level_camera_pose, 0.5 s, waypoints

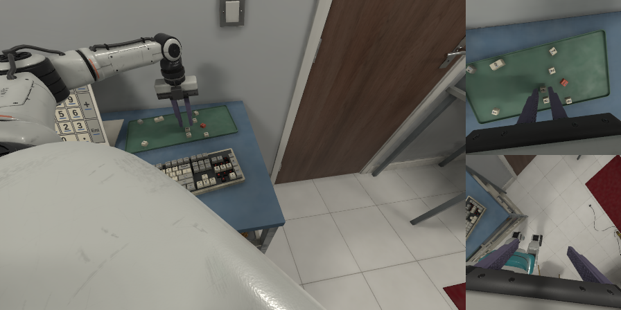R 311 71 -27, 0 100 0, 75 0 -66, 128. L -180 442 556, 1 100 0, 98 -1 20, 26. Base. Head 41 49. Camera 1337, 0 75 66, 100 0 0
R578518243500600500575500434128 L455611389501600500598499520026 B500500500 E500500

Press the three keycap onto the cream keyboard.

L455617389500600500598500520026
